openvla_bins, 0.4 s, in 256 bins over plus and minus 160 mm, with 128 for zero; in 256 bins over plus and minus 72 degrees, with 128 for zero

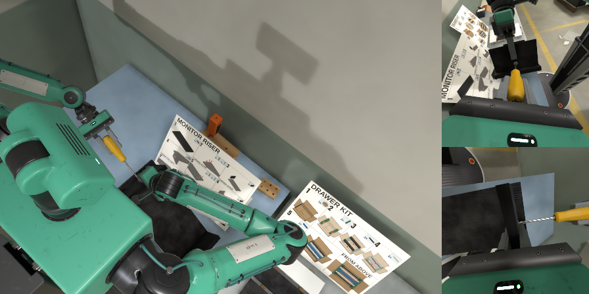R -263 120 1169, -55 4 83, -53 -79 -32, 16. L -359 4 1148, 52 79 32, -81 58 -10, 27. Base. Camera 1378, 14 -48 -86

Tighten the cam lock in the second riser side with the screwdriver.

128 128 128 128 128 128 0 128 127 128 132 134 130 0 128 128 128
